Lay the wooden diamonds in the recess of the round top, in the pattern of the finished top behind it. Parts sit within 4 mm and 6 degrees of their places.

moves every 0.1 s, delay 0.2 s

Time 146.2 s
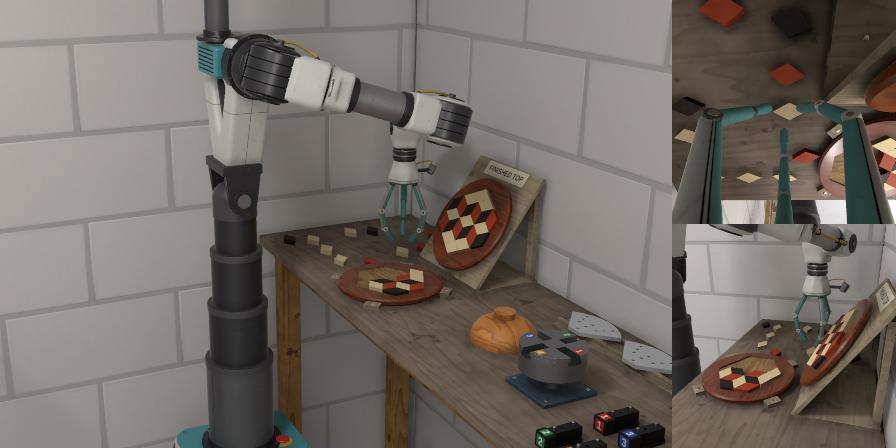C518 R541685814500600500490500401043t500472700i525514700m476514699e554592728

hold
hold
R499509500
R499518501500499500500
R498522501
R498518501
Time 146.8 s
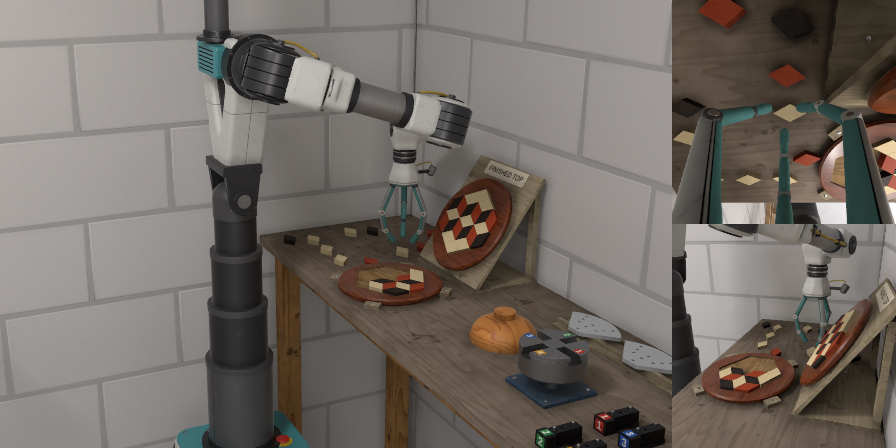C518 R542686814500600500490500401043t500472700i525514700m476514699e554592728

R498511500
hold
hold
hold
hold
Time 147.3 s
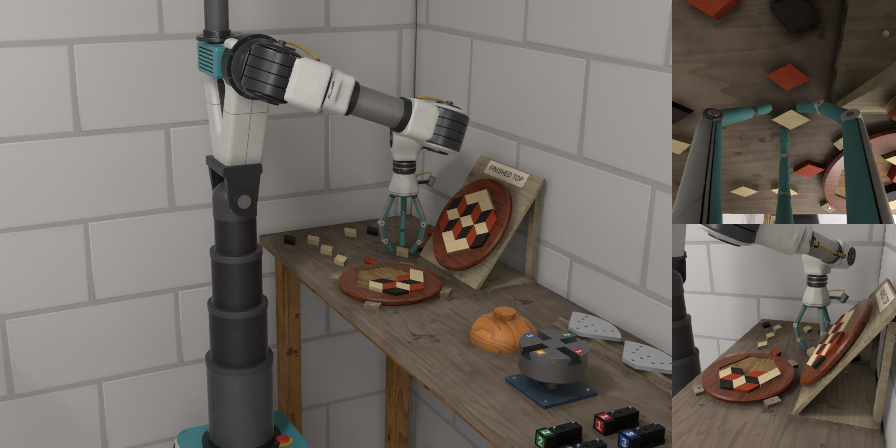C518 R541693814500600500491500400043t500472700i525514700m476514699e553596729

Rt500505500i495497500m504497500
hold
hold
Rt500504499i494497498m505497499
R499496501t500501500i498499499m502499500
R499489501
